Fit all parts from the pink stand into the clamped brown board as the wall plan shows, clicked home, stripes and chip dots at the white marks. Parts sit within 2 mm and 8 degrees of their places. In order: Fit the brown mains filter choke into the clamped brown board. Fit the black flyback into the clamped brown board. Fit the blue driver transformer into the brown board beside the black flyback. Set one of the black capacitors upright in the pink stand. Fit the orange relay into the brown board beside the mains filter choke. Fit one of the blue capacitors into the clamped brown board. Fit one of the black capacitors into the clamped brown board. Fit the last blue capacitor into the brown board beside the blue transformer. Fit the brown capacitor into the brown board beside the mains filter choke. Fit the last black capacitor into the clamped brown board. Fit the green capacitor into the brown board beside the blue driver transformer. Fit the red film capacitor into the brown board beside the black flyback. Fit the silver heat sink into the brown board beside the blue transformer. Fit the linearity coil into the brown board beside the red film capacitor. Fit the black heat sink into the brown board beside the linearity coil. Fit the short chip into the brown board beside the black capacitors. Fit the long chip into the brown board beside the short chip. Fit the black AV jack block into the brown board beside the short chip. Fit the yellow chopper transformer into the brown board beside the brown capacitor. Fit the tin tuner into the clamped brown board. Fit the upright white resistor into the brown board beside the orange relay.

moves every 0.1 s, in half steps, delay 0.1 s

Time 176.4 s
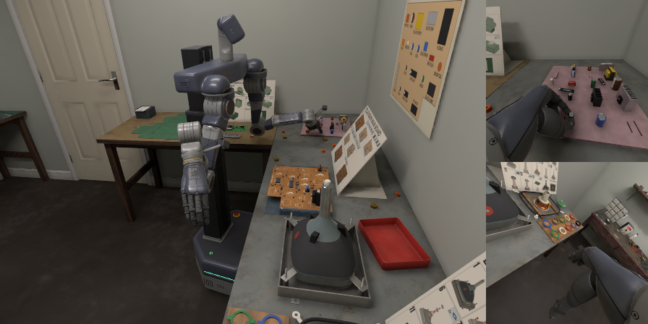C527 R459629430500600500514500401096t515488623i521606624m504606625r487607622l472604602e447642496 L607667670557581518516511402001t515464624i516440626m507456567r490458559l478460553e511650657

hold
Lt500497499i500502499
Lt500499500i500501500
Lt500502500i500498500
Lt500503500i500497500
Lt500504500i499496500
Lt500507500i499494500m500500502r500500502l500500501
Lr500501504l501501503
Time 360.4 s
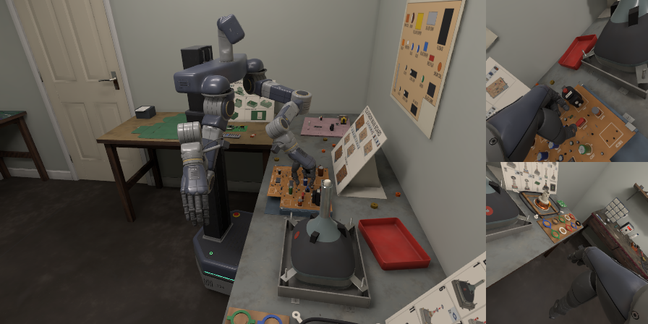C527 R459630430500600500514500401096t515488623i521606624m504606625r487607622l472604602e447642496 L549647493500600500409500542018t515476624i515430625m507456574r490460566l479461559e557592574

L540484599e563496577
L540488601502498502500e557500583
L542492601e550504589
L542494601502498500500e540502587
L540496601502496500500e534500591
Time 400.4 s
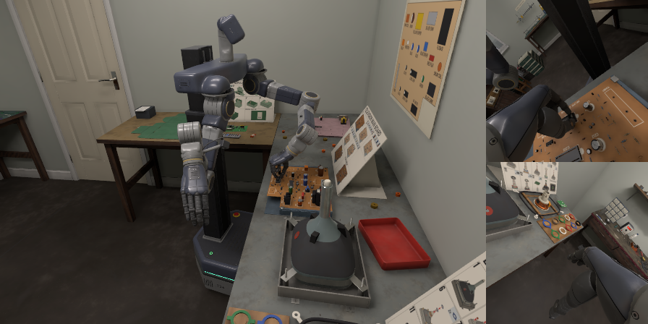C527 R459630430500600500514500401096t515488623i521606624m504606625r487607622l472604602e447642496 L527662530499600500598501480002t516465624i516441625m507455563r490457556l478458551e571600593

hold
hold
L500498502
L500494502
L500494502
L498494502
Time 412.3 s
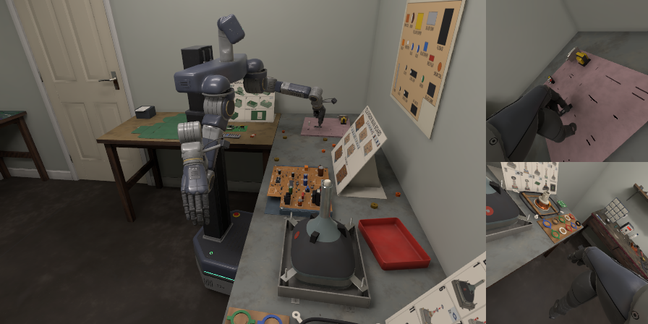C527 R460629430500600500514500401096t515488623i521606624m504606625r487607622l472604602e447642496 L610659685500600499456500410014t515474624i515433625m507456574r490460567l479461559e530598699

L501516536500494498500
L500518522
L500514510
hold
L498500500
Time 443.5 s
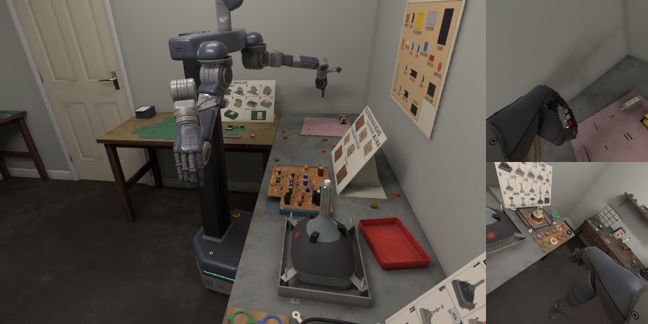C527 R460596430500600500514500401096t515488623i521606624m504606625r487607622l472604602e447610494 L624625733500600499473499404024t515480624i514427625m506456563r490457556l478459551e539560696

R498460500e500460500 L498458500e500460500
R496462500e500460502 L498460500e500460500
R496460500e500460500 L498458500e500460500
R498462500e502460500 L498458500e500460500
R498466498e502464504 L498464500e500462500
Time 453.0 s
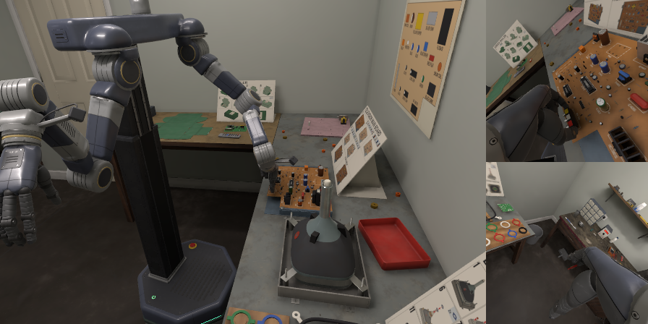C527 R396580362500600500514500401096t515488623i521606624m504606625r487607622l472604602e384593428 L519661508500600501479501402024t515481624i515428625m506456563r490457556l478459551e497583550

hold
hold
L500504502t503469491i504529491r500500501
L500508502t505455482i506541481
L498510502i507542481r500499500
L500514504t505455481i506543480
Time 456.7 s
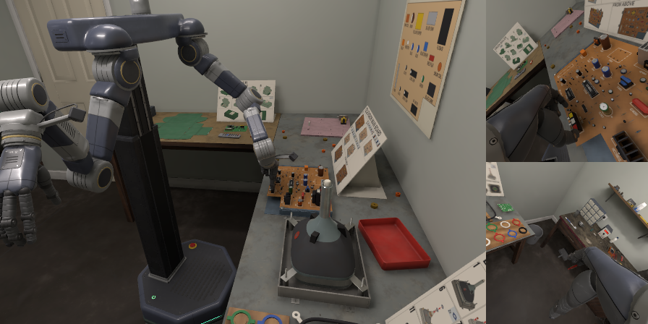C527 R396580362500600500514500401096t515488623i521606624m504606625r487607622l472604602e384593428 L520656510500600501476501403033t515486624i515421625m506456574r490459564l478461559e499582553

L531452578500528500500e517478594
R494496506e510502498 L535452588500530500500r500501501e517468602
R490498506e512504496 L537452590500532500500e509460604
R488498506e508502498 L535454590500532500500e503454604
R484496508e502500500 L537454590502534500500e495444604
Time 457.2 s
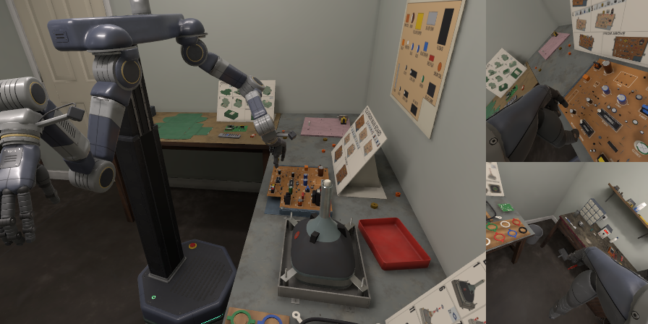C527 R395580362500600500514500401096t515488623i521606624m504606625r487607622l472604602e385593427 L529643532501600500450500413032t515486624i515421625m506456574r490460566l479461559e502575579

R484496508 L537454592502534500500e487438602
R480496510 L535456592500532500500e477432600
R478496510 L535456592500532500500e467428596
R478496510 L537456592500534500500e459424589
R478496510e502502498 L537456592500534500500e449422583
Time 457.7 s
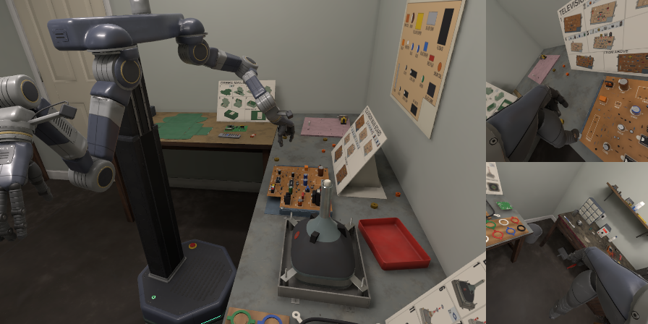C527 R390579364500600500514500401096t515488623i521606624m504606625r487607622l472604602e385593428 L540631557501600500425501434032t515486624i515421625m506456574r490460566l479461559e497558608

R476494510e508500496 L537456592500534500500e441422573
R478496510e506500498 L537458592500534500500e439422561
R478498510 L535458592500534500500e439422549
R478496510 L537458592500534500500e444428537
R480496508 L537460592500534500500e452426525
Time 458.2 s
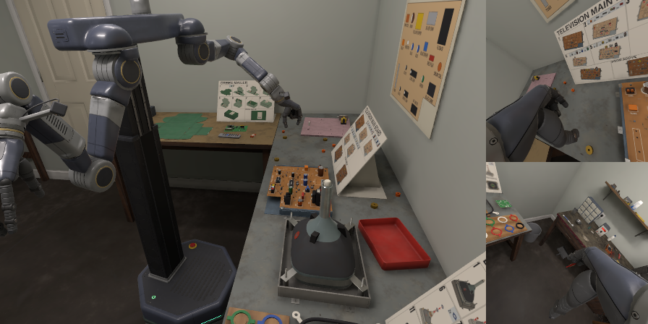C527 R384578367500600500514500401096t515488623i521606624m504606625r487607622l472604602e385593428 L550619583500600501408500462032t515486624i515421625m506456574r490460566l479461559e481536626

R482498508e502500496 L535460590498534500500e464426514
R486498506 L533464580498530500500e476430504
R490498504 L529470570500528500500e494434492
R490498502 L525470564500526498500
R492500502 L525472560500522498500
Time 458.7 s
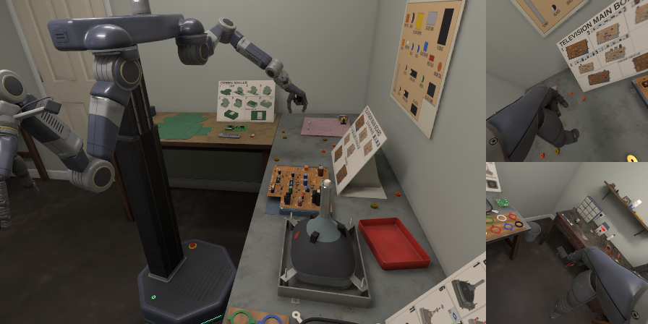C527 R381577368500600500514500401096t515488623i521606624m504606625r487607622l472604602e385593427 L559610606499600500400499490032t515486624i515421625m506456574r490460566l479461559e474516629

R494500502 L523474560500520498500e472540520
L523476558500522500500e464580528
L525474570500528500500e474594520
L531470582500532500500
R498500500 L531472582500532500500
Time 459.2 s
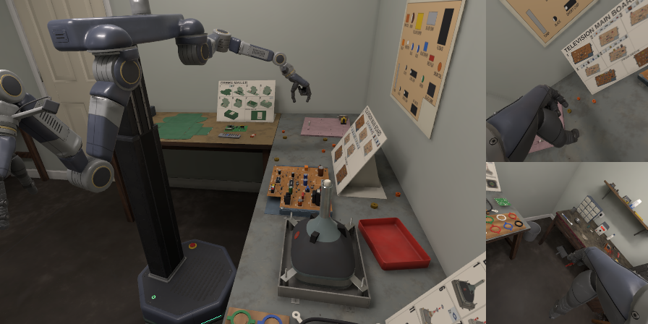C527 R380577369500600500514500401096t515488623i521606624m504606625r487607622l472604602e384593427 L567602624500600500401500512032t515486624i515421625m506456574r490460566l479461559e467527632

L529478572500530500500
L521488556502524498500
L515496542502516498500
L508498526502508500500
hold
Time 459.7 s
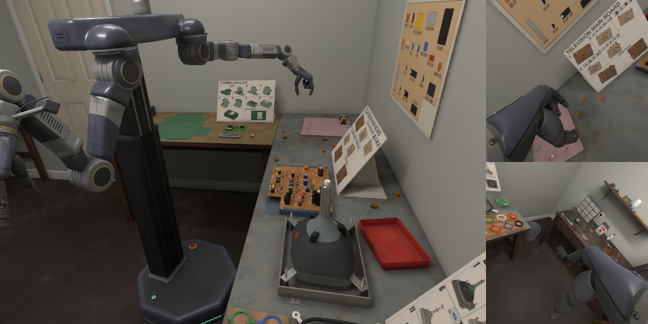C527 R380577369500600500514500401096t515488623i521606624m504606625r487607622l472604602e384593427 L574599640500600499406500534032t515486624i515421625m506456574r490460566l479461559e477539628

hold
hold
hold
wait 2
L496498498
hold
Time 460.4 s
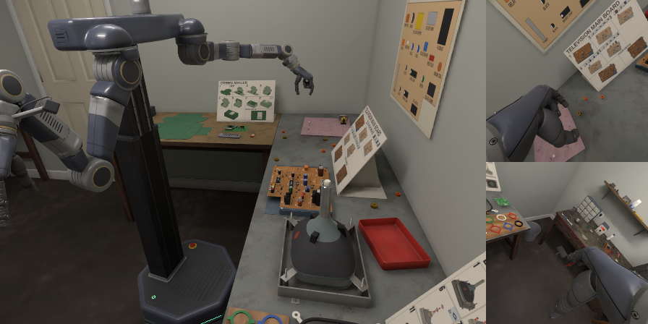C527 R380577369500600500514500401096t515488623i521606624m504606625r487607622l472604602e384593427 L574599641500600500406500534032t515486624i515421625m506456574r490460566l479461559e478539628

hold
hold
B502503500
B507509501
B513516502
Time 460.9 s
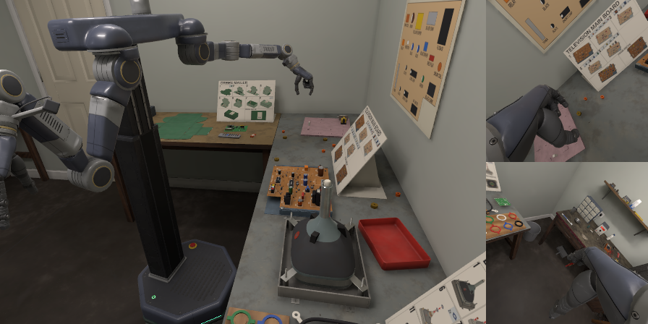C527 R380577369500600500514500401096t515488623i521606624m504606625r487607622l472604602e385593428 L574599640500600500406500534032t515486624i515421625m506456574r490460566l479461559e478539628

B519523503
B524530504
B529537504
L504504502 B533542505
B536545505
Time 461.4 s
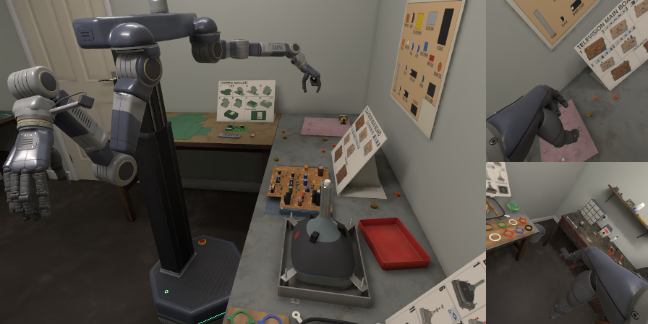C527 R397577377501600500515500401096t515488623i521606624m504606625r487607622l472604602e401593436 L588598651500600500405500533032t515486624i515421625m506456574r490460566l479461559e493539638

B539548506
B541551506
B542553506
B542553506
B541552507
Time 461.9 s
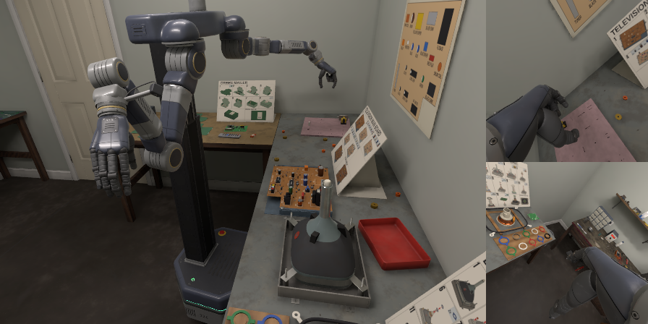C527 R431577394500600500517500401096t515488623i521606624m504606625r487607622l472604602e434593453 L616599672500600500405500531032t515486624i515421625m506456574r490460566l479461559e521539657

B540551507
B538548506
B535544505
B531539504
B527534504
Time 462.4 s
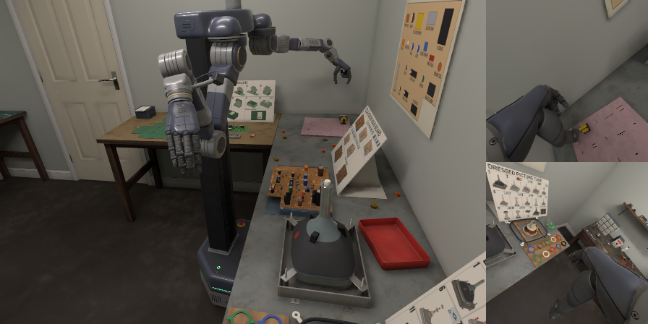C527 R465577413500600500519500402096t515488623i521606624m504606625r487607622l472604602e466593471 L643599695500600500404500528032t515486624i515421625m506456574r490460566l479461559e548539677

B522528503
B516521503
B511514502
hold
hold
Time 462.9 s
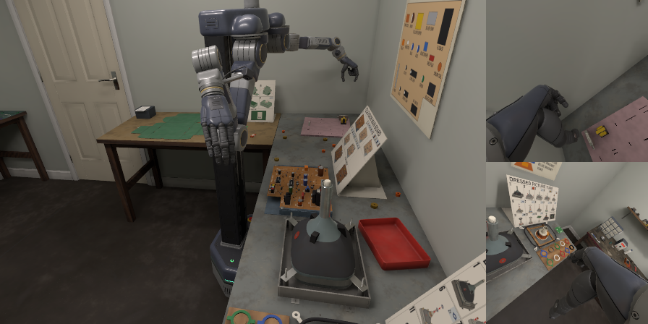C527 R482577422500600500521500402096t515488623i521606624m504606625r487607622l472604602e482593481 L657599707500600500404500527032t515486624i515421625m506456574r490460566l479461559e561539687

hold
hold
hold
hold
hold
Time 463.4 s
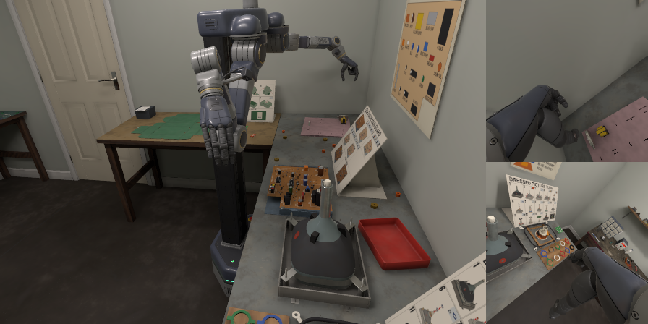C527 R481577422500600500520500402096t515488623i521606624m504606625r487607622l472604602e482593481 L656599706500600500404500527032t515486624i515421625m506456574r490460566l479461559e562539687

hold
hold
hold
R498504500 L498502500
R500512500e500512500 L500512500e502512500
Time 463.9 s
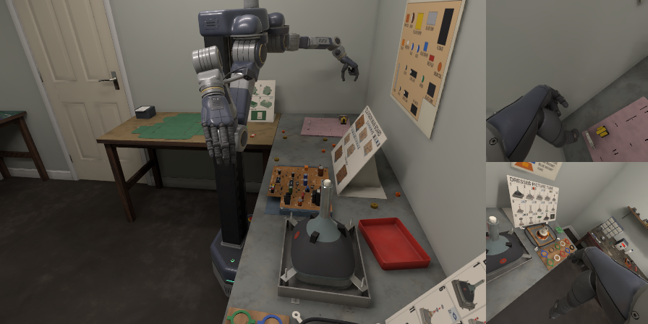C527 R481577422500600500521500402096t515488623i521606624m504606625r487607622l472604602e482593481 L656599706500600500404500527032t515486624i515421625m506456574r490460566l479461559e562539687

R498522500e500524498 L498522500e500524500
R498532500e498534498 L498530498e498534500
R498540498e500540500 L498538498e500540500
R496550500e503546506 L496546500e502546498
R496552500e503546508 L496548500e500546498
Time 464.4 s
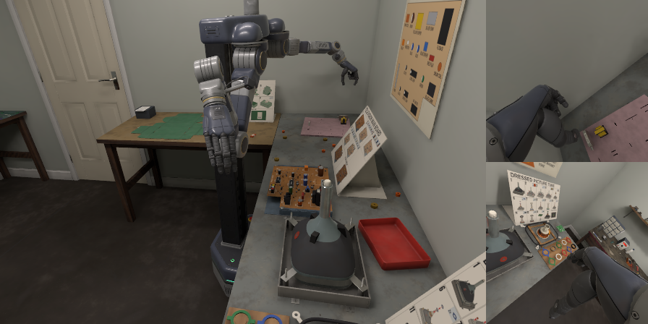C527 R482584422500600500521500402096t515488623i521606624m504606625r487607622l472604602e482600481 L657607706500600500404500527032t515486624i515421625m506456574r490460566l479461559e562546687

R498544500e502542504 L498544500e500542500
R498540500e500540500 L498538500e500540500
R496540500e500540500 L498538500e500540500
R496538500e500538498 L498536500e500538500
R498540500e500538500 L498536500e500538500
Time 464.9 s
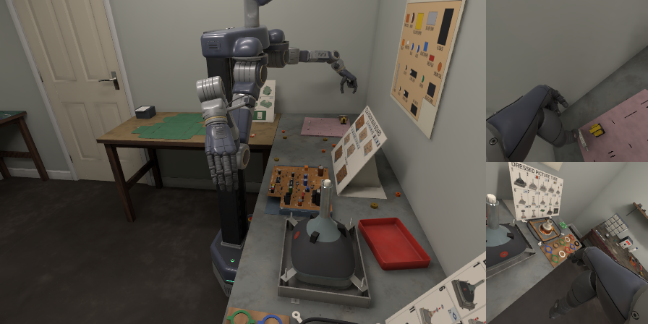C527 R482597422500600500521500402096t515488623i521606624m504606625r487607622l472604602e483612482 L656619706500600500404500527032t515486624i515421625m506456574r490460566l479461559e562558687

R498538500e500538498 L498534500e500538500
R498540500e500540500 L498538500e500540500
R498538498e498538498 L498536500e500540500
R496538500e498538498 L498536498e500540500
R496540500e500540500 L498538498e500540500
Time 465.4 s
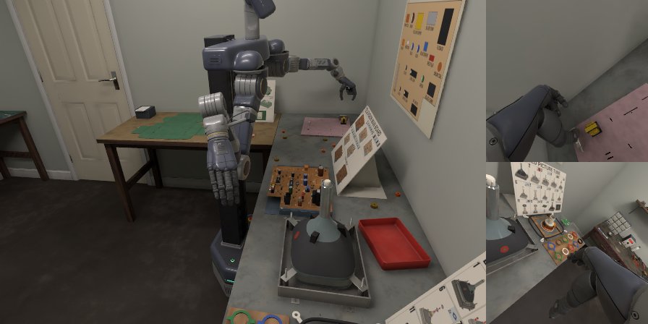C527 R482608422500600500521500402096t515488623i521606624m504606625r487607622l472604602e483623482 L657630706500600500404500527032t515486624i515421625m506456574r490460566l479461559e562569687

R498540500e500540500 L496538500e500540500
R498540500e500540500 L496538502e500540500
R498540500e500540500 L498538500e500540500
R498540500e500540500 L498538500e500540500
R498540500e500540500 L498538500e500540500
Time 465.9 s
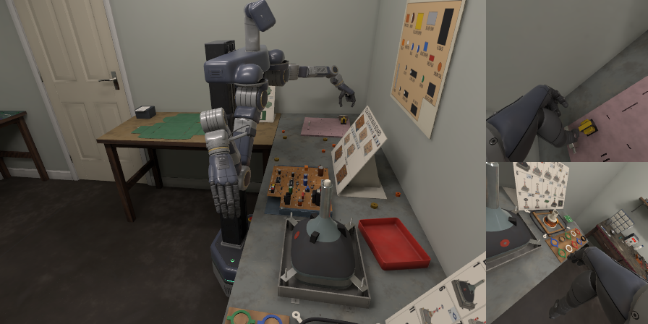C527 R482619422500600500521500402096t515488623i521606624m504606625r487607622l472604602e482634482 L656641706500600500404500527032t515486624i515421625m506456574r490460566l479461559e562580687

R498538500e500538498 L498536500e500538500
R498532500e497534494 L498528500e500534502
R496522498e495526490 L498518500e498526502
R496510498e497512494 L498508500
R498502500e500502498
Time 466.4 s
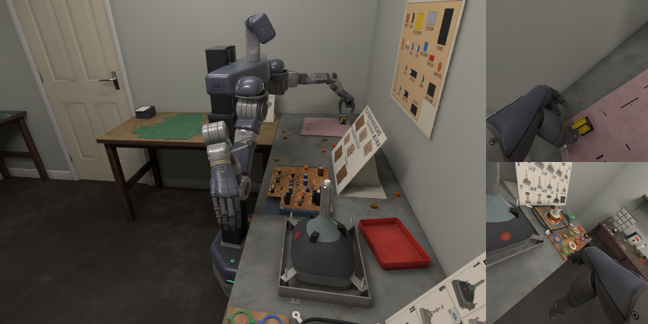C527 R482628422500600500520500402096t515488623i521606624m504606625r487607622l472604602e482644481 L657650706500600500404500527032t515486624i515421625m506456574r490460566l479461559e562590687

hold
hold
hold
L494510501
L490522503
L488526505
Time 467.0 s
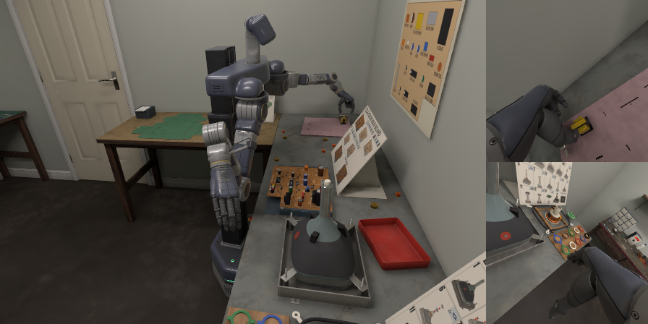C527 R482628422500600500521500402096t515488623i521606624m504606625r487607622l472604602e482644481 L656651707500600500404500527032t515486624i515421625m506456574r490460566l479461559e562591687

L490524505
L494524503
L496524502
L498524500
L498524500
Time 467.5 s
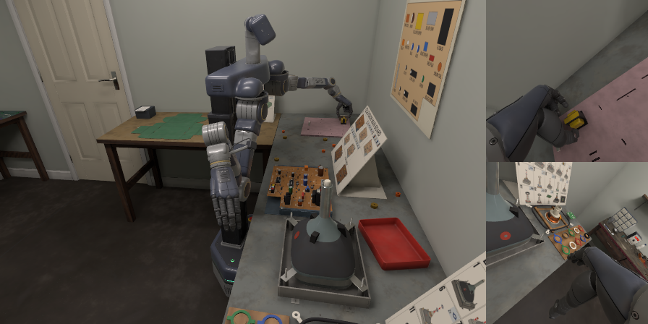C527 R482628422500600500521500402096t515488623i521606624m504606625r487607622l472604602e482644481 L654659708500600500404500527032t515486624i515421625m506456574r490460566l479461559e561595687

L498516498
L500508498
hold
L498500500
hold
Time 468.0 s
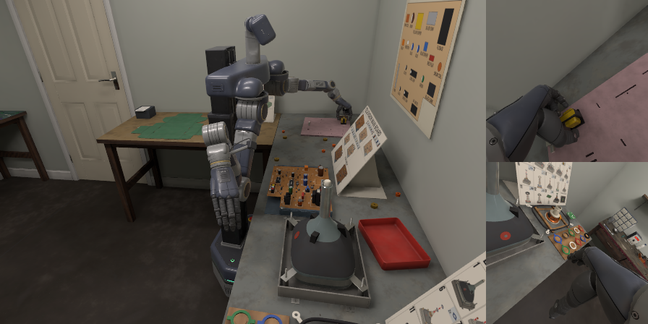C527 R482628422500600500521500402096t515488623i521606624m504606625r487607622l472604602e482644481 L655663708500600500404500527032t515486624i515421625m506456574r490460566l479461559e562598686

hold
Lt500495500i500504500
L498498500500498500500
Li500504500
Lt500496500i500504500
Li500504500
Lt499497500
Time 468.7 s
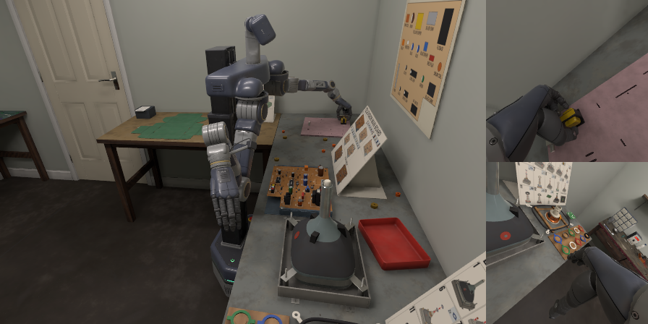C527 R482628422500600500521500402096t515488623i521606624m504606625r487607622l472604602e482644481 L655663708500600500404500526025t516481624i515426625m506456574r490460566l479461559e562598686

Lt499497500i499503500
Lt500497500i500503500
Lt500497500i500503500
Lt500496500i500504500
Li500499500
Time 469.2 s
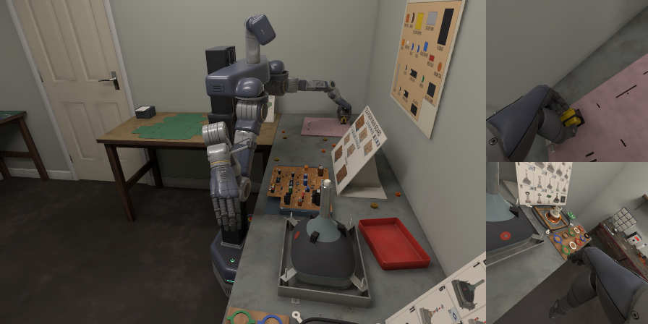C527 R482628422500600500521500402096t515488623i521606624m504606625r487607622l472604602e482644481 L655663708500600500404500526017t515476624i515430625m506456574r490460566l479461559e562598686

Lt500498500i500502500
L498494500t501491498i501510498m500500498r500499498l500500499
L498488500t501484496i502518496m500500497r500500497l500500497
L498478500t502482495i503519495m500500497
L498470500t502480494i503519494m500500497r500500497l501500497e496480506
L498462500m500500497r500500497e494476505
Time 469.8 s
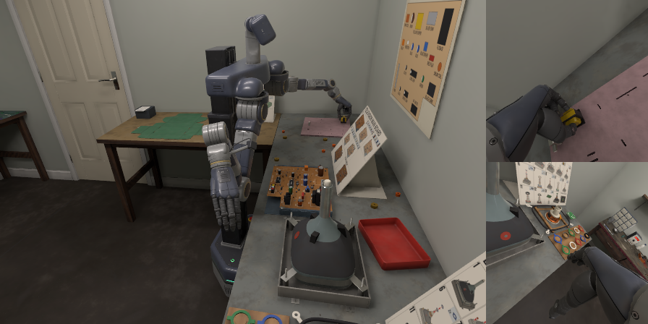C527 R482628422500600500521500402096t515488623i521606624m504606625r487607622l472604602e482644481 L655660708500600500404500526015t515474624i516432625m506456571r491460563l479461557e561597686

L498462500i502519494m500500497l500500498e496478506
L496476500m500500497r499500497l500500498
L496492500
L498496500m500500497r500499497l500499498
hold
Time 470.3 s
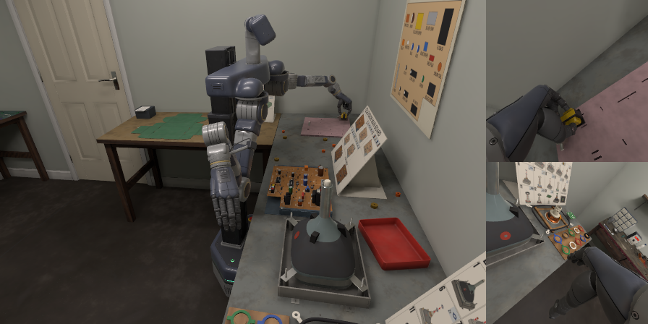C527 R482628422500600500521500402096t515488623i521606624m504606625r487607622l472604602e482644481 L654654708500600500404500526015t515474624i516432625m507456566r490460559l479460554e560592688

hold
L488488481500508500500m500499498r499499499l500499499
L475478462500516500500
L461474443500522498500
L450476424500530500500r500499499l500499499e445490515
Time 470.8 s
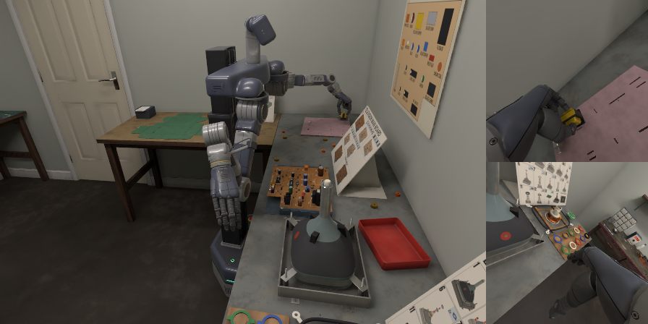C527 R482628422500600500521500402096t515488623i521606624m504606625r487607622l472604602e482644481 L651652702500600500406500534015t515474624i515432625m507455563r490459557l478459552e557591689

L445480413500534500500e449486514
L443482411498536500500e453492510
L441482411498538502500e459496507
L441480411498538500500e465496505
L441482411498538500500e470496503
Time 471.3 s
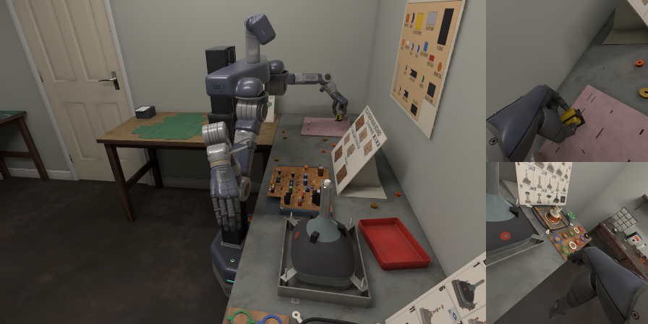C527 R482628422500600500521500402096t515488623i521606624m504606625r487607622l472604602e482644481 L636647678500600501422500563015t515474624i515432625m507455563r490458556l478458551e542589692

L439482409498540502500e478496502
L441484409498542502500e480492502
L441486411500542500500e488496501
L441484413500542500500e494500500
L439484413498544502500e500498500
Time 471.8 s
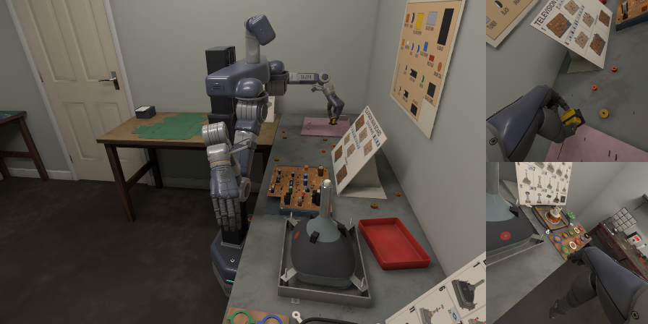C527 R482628422500600500521500402096t515488623i521606624m504606625r487607622l472604602e482644481 L620643654500600501452499588015t515474624i515432625m507455563r490458556l478458551e535587693

L439486411498546502500e508496501
L441486411498546500500e516498499
L441484411498548500500e526498498
L441486411500550502500e536496499
L443488411500552502500e550498496
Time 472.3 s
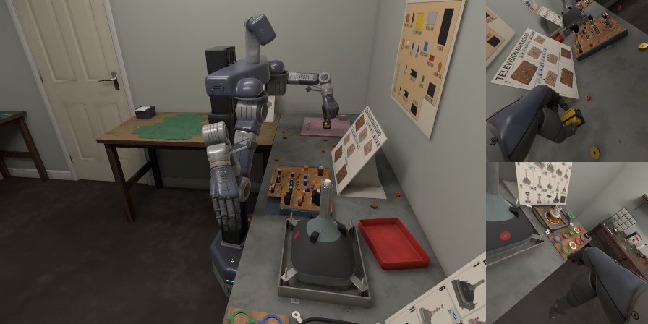C527 R482628422500600500521500402096t515488623i521606624m504606625r487607622l472604602e482644481 L604639629500600500495500600015t515474624i515432625m507455563r490458556l478458551e538587693

L445488409498552500500e567498488
L447488407498554500500e582498481
L452488406498558500500e596498474
L456490404498558502500e614502455
L460492402500558502500e623498440
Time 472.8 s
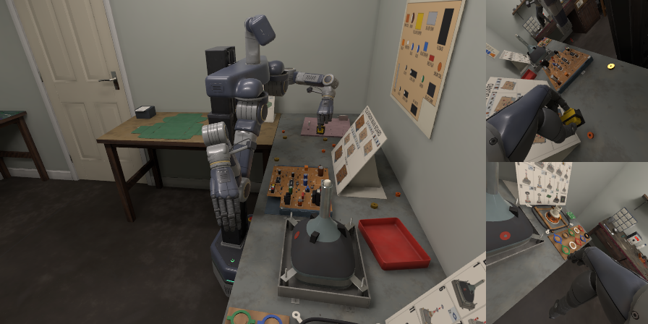C527 R482629422500600500521500402096t515488623i521606624m504606625r487607622l472604602e482644480 L589636603500600500546500589015t515474624i515432625m507455563r490458556l478458551e559586689

L468494399500556500500e627500420
L472496397498554500500e623502398
L475498396498552500500e612498383
L477500396498550500500e597500370
L478500398498548500500e578506364
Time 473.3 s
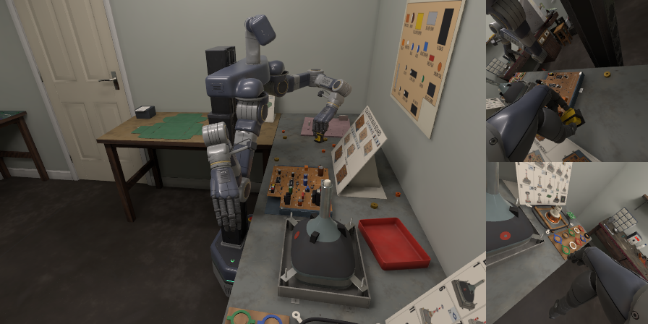C527 R482629422500600500521500402096t515488623i521606624m504606625r487607622l472604602e482644481 L582635574499600500585500553015t515474624i515432625m507455563r490458556l478458551e593585664

Re502498502 L478502398498546500500e560506358
L478508398498544500500e544504355
L477510396498542500500e528504358
Re498498500 L476512398498540498500e510504356
L476516400498538498500e495506361
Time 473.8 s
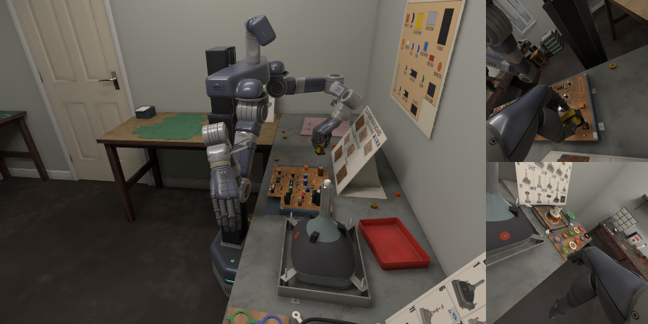C527 R482629422500600500520500402096t515488623i521606624m504606625r487607622l472604602e482644480 L576637545499600500599501513015t515474624i515432625m507455563r490458556l478458551e608586625

L478524404498536500500e481510366
L479532412498532500500e470512375
L484538432498526498500
L488542457498516498500
L494540479498508500500
